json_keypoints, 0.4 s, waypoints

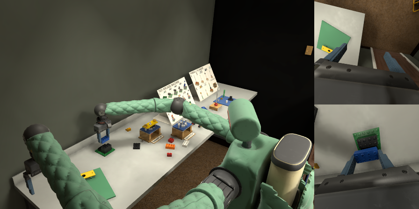R 929 139 89, 0 0 -100, -8 100 0, 63. L 563 697 317, 0 0 -100, 0 100 0, 110. Base. Camera -235 1013 1009, 57 -70 -43, -77 -64 2
{"right": {"points": [929.7, 139.8, 209.3, 932.6, 98.3, 89.4, 926.2, 180.6, 89.1]}, "left": {"points": [563.5, 697.0, 436.6, 563.2, 761.9, 316.6, 563.3, 631.9, 316.6]}, "base": [0.0, 0.0, 0.000]}

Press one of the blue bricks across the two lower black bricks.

{"right": {"points": [934.0, 148.8, 197.1, 935.8, 113.9, 77.2, 931.3, 183.3, 77.1]}, "left": {"points": [563.3, 696.2, 437.3, 563.0, 761.1, 317.2, 563.1, 631.1, 317.4]}, "base": [0.0, 0.1, 0.000]}
